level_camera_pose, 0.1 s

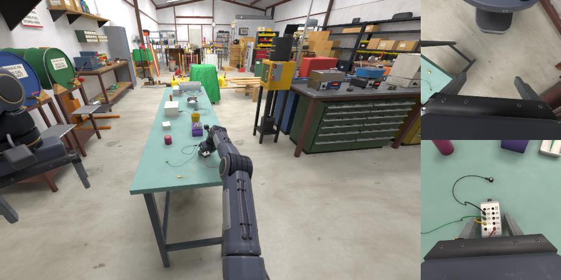R -35 577 841, -33 82 47, 82 0 57, 60. L -332 285 246, 0 100 0, -70 0 -72, 110. Camera 597, 0 51 86, 100 0 0
R491644460467582547582500557060 L417571312500600500430500428110

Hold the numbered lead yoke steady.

R491644460467582547582500557025
